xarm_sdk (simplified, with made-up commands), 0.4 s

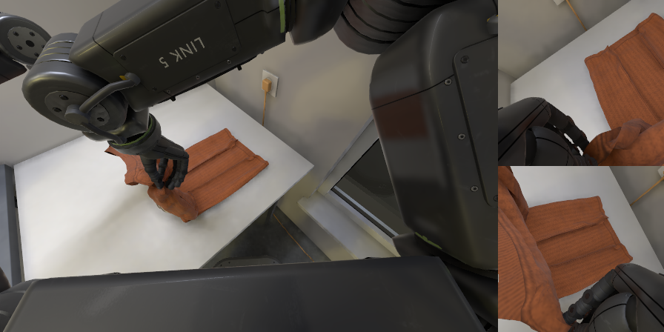R 293 163 1031, -44 23 -87, 77 -40 -50, 0, tips 11 33 105, 22 40 105, 2 42 105, -10 38 102, -23 40 92. L 487 326 1016, -26 19 -95, -76 56 32, 0, tips 13 -34 105, 17 -49 104, 2 -43 107, -11 -39 102, -23 -40 91. Base. Head -3 56. Camera 124 -1 1325, 55 -3 -83, -5 -100 0
right.set_servo_cartesian([292.5, 163.3, 1030.9, -150.1, 0.0, 62.4])
right.set_gripper_position(0)
right.move_thumb(11.3, 32.8, 104.9)
right.move_index(22.2, 39.9, 104.9)
right.move_middle(2.2, 41.9, 105.0)
right.move_ring(-10.3, 38.4, 102.5)
right.move_little(-23.2, 40.1, 91.8)
left.set_servo_cartesian([486.8, 325.6, 1015.9, 161.4, 0.0, -126.4])
left.set_gripper_position(0)
left.move_thumb(13.5, -33.8, 105.0)
left.move_index(17.0, -49.3, 104.5)
left.move_middle(2.4, -42.9, 107.3)
left.move_ring(-10.5, -39.4, 102.4)
left.move_little(-23.4, -40.5, 91.5)
base.move(0.0, 0.0, 0.0)
head.move(-3.0, 56.1)

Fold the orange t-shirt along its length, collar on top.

right.set_servo_cartesian([317.2, 136.6, 1019.7, -150.4, 0.0, 61.9])
right.set_gripper_position(2)
right.move_thumb(14.6, 53.9, 96.0)
right.move_index(16.8, 29.9, 100.4)
right.move_middle(3.3, 36.6, 102.3)
right.move_ring(-10.3, 38.6, 102.5)
right.move_little(-23.3, 40.9, 91.8)
left.set_servo_cartesian([510.0, 300.4, 1005.8, 159.8, -0.3, -126.4])
left.move_thumb(14.8, -53.4, 96.6)
left.move_index(16.9, -43.0, 102.3)
left.move_middle(4.1, -32.6, 102.0)
left.move_ring(-10.5, -39.9, 102.5)
left.move_little(-23.3, -40.4, 91.5)
base.move(0.1, 0.0, 0.0)
